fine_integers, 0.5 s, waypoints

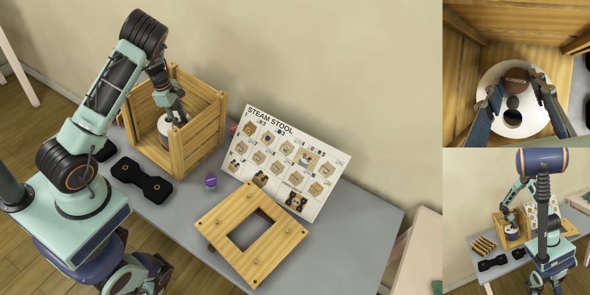R 518 57 156, 9 -33 -94, -96 -27 0, 45. Base. Camera -162 -535 1116, 55 32 -78, 56 -82 6
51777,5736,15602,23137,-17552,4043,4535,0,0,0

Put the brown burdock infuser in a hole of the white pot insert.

51778,5737,15602,23139,-17570,4043,6136,-2,-14,0
